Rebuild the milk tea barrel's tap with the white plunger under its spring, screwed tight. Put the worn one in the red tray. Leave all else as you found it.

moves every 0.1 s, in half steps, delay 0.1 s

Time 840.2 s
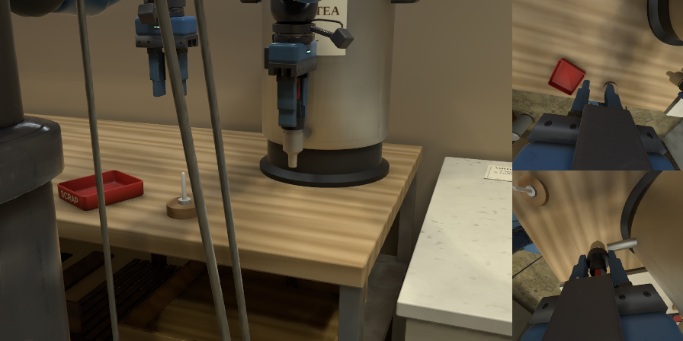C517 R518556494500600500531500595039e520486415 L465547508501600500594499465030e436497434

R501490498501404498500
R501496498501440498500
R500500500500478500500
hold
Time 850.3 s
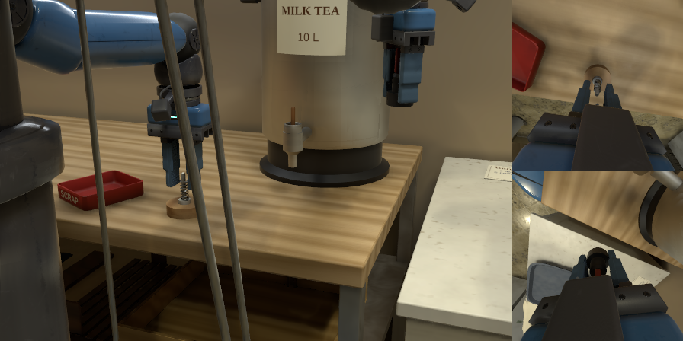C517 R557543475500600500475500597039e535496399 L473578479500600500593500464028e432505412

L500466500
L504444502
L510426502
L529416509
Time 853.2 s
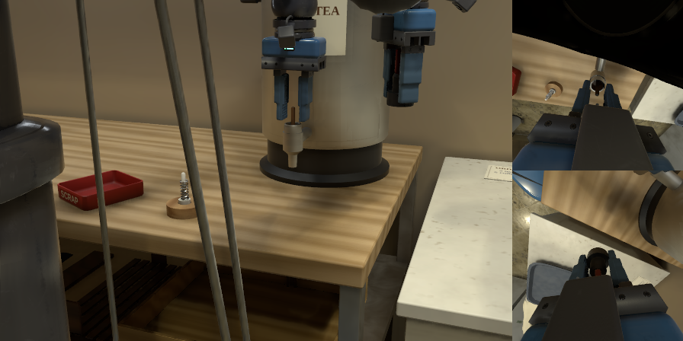C517 R557543475500600500475500597039e535496399 L518555494500600500593500464026e463485437

hold
hold
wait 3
L500488500
L500476500
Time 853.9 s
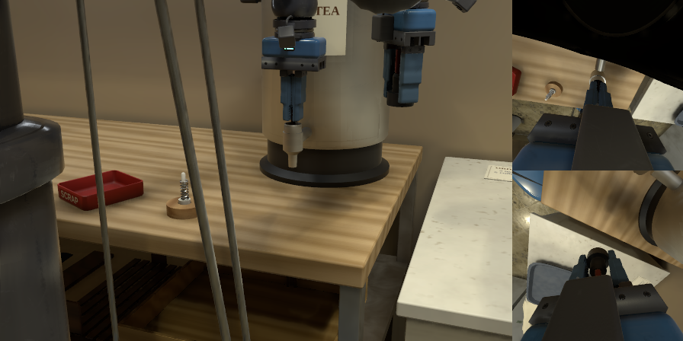C517 R557543475500600500475500597039e535496399 L518555494500600500593500464006e463485437

L500464500
L502458501
L501450498
L501450498
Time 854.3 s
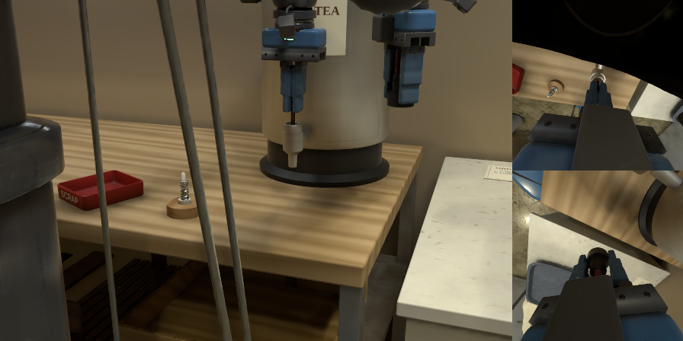C517 R558543476500600500475500597039e535496399 L518550495499600500593500464006e462485437

L496456498
L487466499
L467482500
L446496501
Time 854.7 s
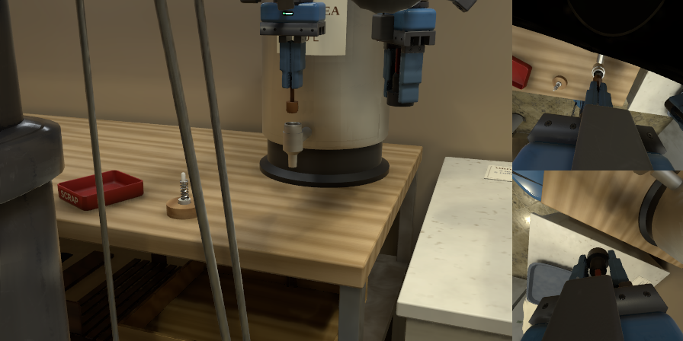C517 R557543475500600500475500597039e535495399 L517540494500600501593500464006e462486437

L423504504
L405506504
L397510503
L397516503
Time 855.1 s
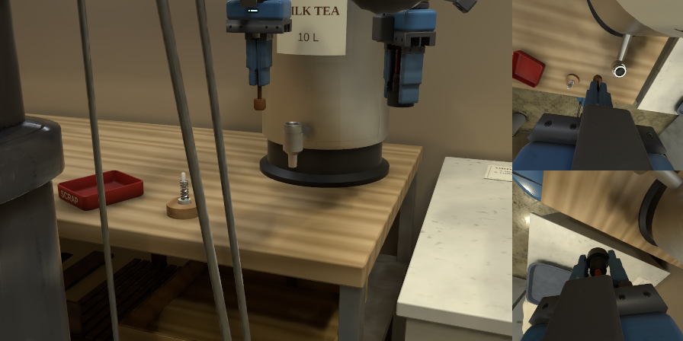C517 R557543476500600500475500597039e535496399 L501540495500600500593500464006e452493433

L396520504
L398520505
L398520505
L398520505
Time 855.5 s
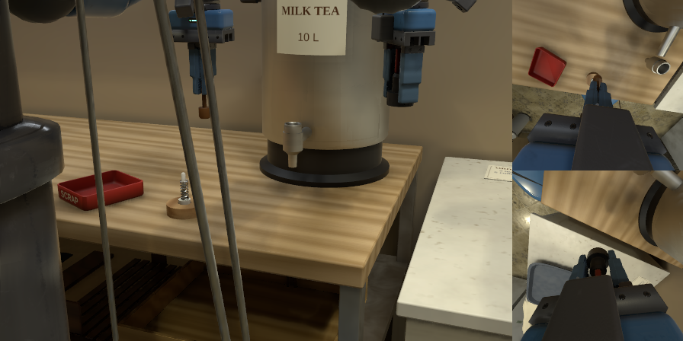C517 R557543475500600500475500597039e535496399 L478544496500600500593500464006e440499427

L399518504
L397518503
L399520504
L404524506
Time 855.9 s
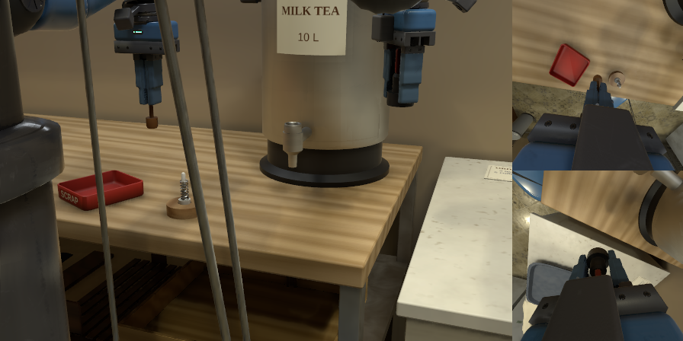C517 R557543475500600500475500597039e535496399 L455548497500600500593500464006e430502422

L420532505
L438540504
L457550502
L471556500
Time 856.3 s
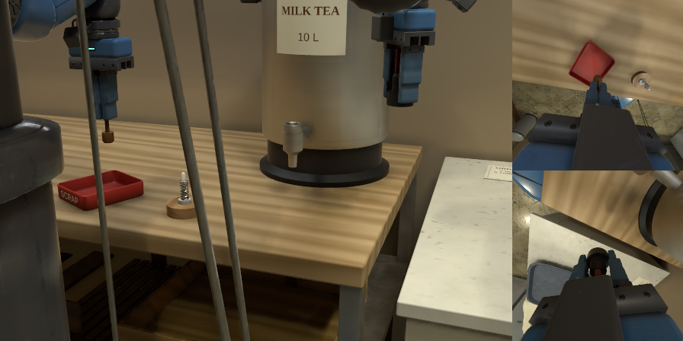C517 R557543475500600500475500597039e535496399 L437556499500600500593500464006e425504420

L485546499
L494532499
L498516499
hold
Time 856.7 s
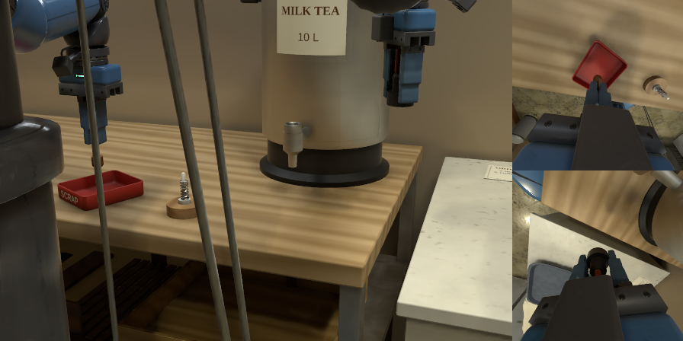C517 R557543475500600500475500597039e535496399 L433566499500600500593500464006e424504419

hold
hold
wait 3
L500510500
L500524500
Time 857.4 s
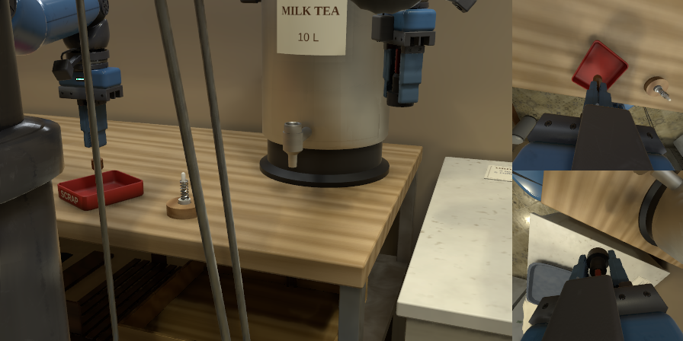C517 R557543475500600500475500597039e535496399 L433567499500600500593500464006e424504419

L500534500498498499500
L500540500
L501534498
L501524498
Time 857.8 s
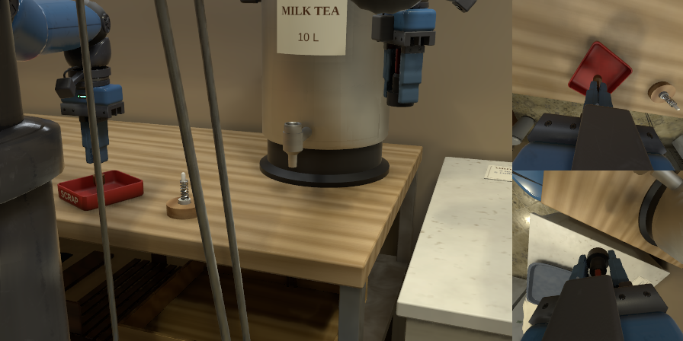C517 R557543475500600500475500597039e535496399 L433574499500600499594500465006e424503421

L500518500
L500514500
L500506500
hold
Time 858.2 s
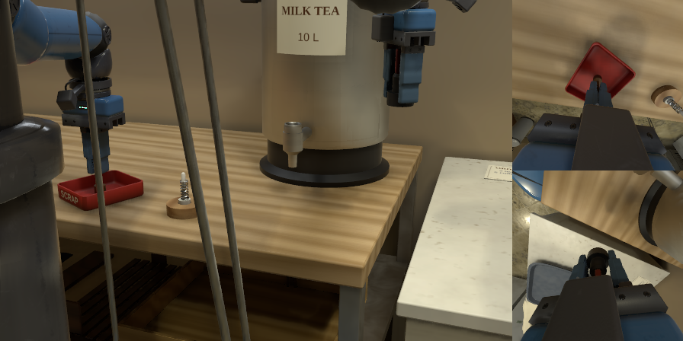C517 R557543475500600500475500597039e535496399 L433579499500600499594500465006e424503421

hold
L500508500501500498522
hold
L499508497500500500500
hold
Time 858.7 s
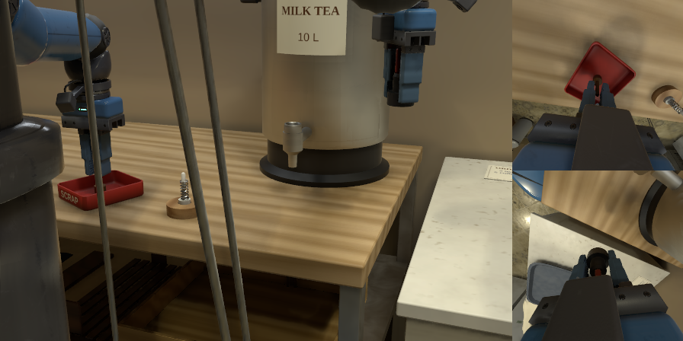C517 R557543475500600500475500597039e535495399 L433579498501600500594499465021e424503421

hold
hold
L500490500
L500476500
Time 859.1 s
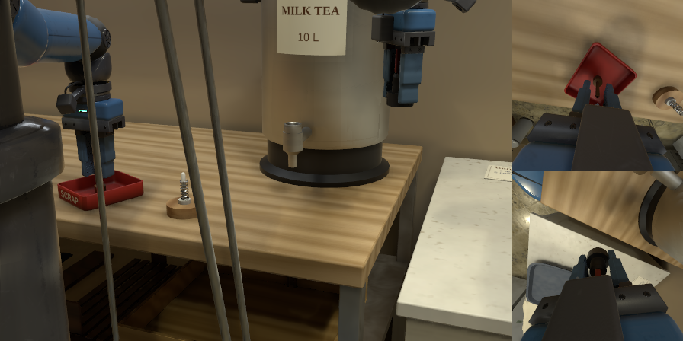C517 R557543476500600500475500597039e535496399 L433580499500600500594499465028e424503421

L500462500
L501450498
L511454494
L526470486
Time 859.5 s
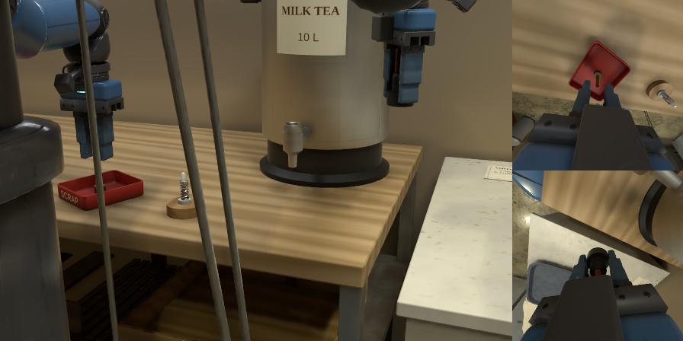C517 R557543475500600500475500597039e535496399 L433570499500600500594500465028e424504420

L546486477
L566494467
L580498460
L586500458
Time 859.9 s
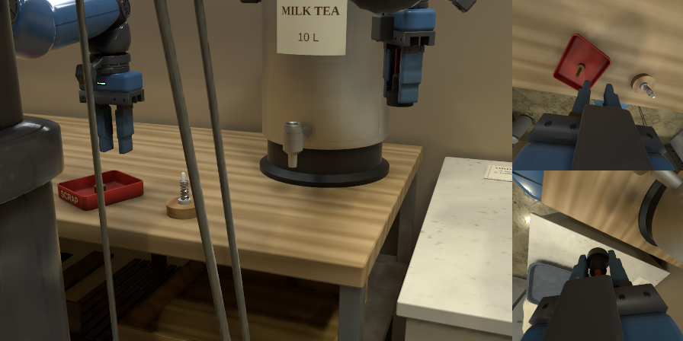C517 R557543475500600500475500597039e535496399 L445568493500600500594500465028e426505416

L587500457
L587500457
L577500463
L563500470
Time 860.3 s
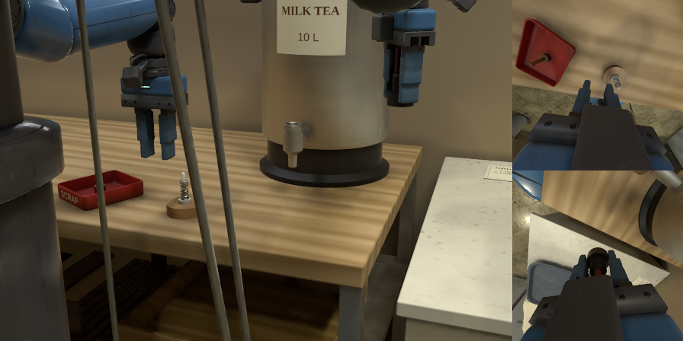C517 R557543475500600500475500597039e535496399 L464568483500600500594500465028e429505412

L545506479
L526514488
L511512494
L504506497
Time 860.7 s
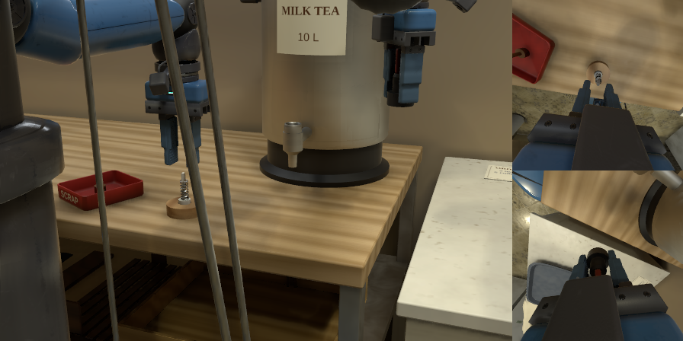C517 R557543475500600500475500597039e535496399 L473570479500600500594500465028e431505411

hold
hold
hold
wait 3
L498510499
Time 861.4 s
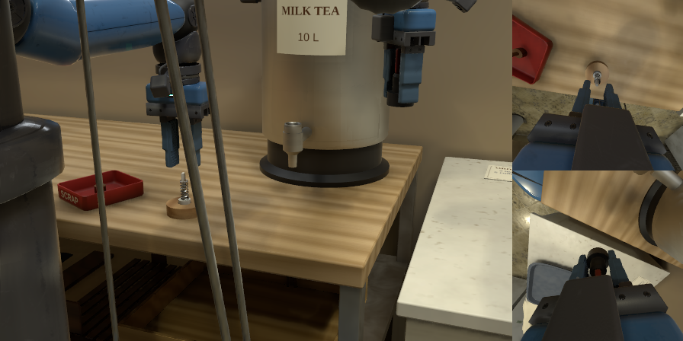C517 R557543475500600500475500597039e535496399 L473570479500600500594500465028e431505411

L498520499
L498522499502500501500
L500520500
L500512500
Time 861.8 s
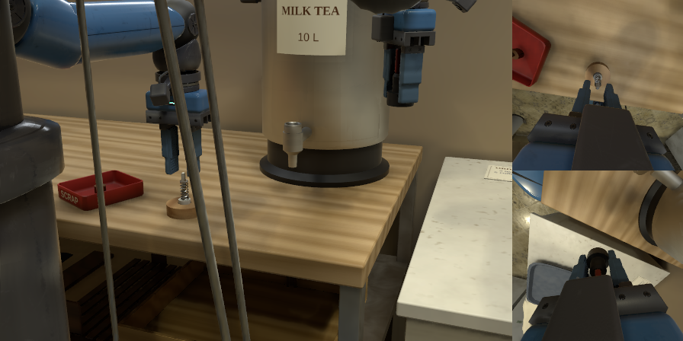C517 R557543475500600500475500597039e535496399 L473574479500600500594500465028e431505411

hold
hold
L501500498500500500472
hold
hold
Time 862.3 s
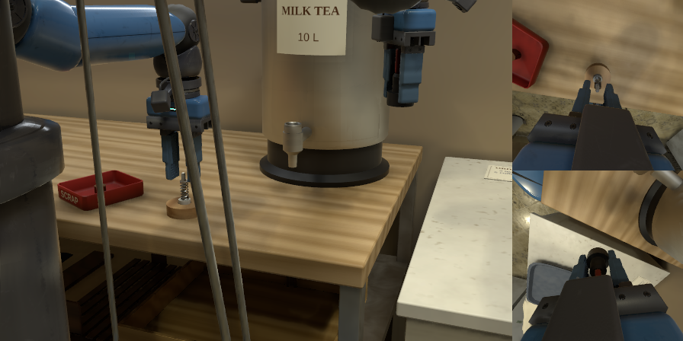C517 R557543475500600500475500597039e535496399 L473575479500600500594500465028e432505411

hold
hold
hold
hold
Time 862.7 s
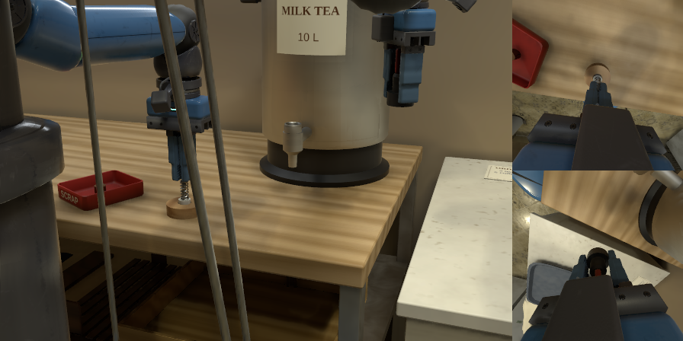C517 R557543475500600500475500597039e535496399 L473575479500600500594500465006e432505411

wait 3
L500486500
L500470500
L498458499
L500448500
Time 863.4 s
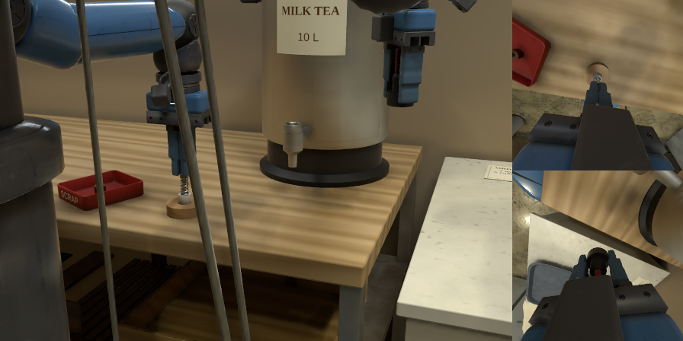C517 R557543475500600500475500597039e535496399 L473573479500600500594500465006e431505411

L507432503
L517420506
L538422513
L560430519
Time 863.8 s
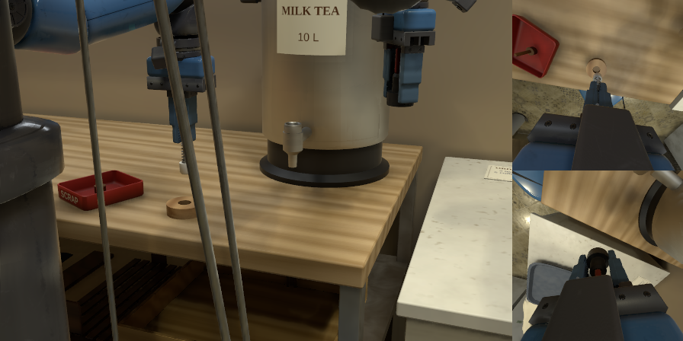C517 R557543475500600500475500597039e535496399 L474560479500600501594500465006e432505412

L574440526
L582450527
L586458529
L586462529
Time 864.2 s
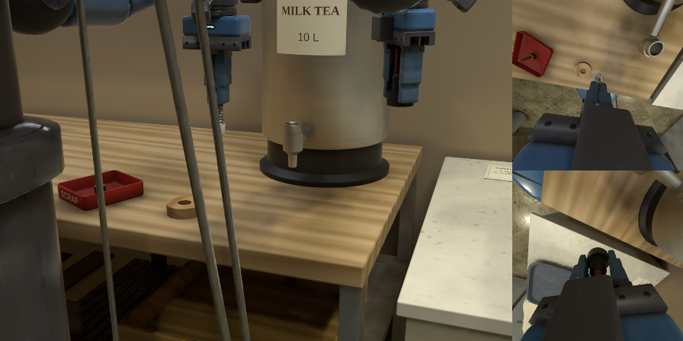C517 R557543475500600500475500597039e535496399 L490544485500600500594500465006e443500422

L588472530
L586482529
L572492525
L553502518
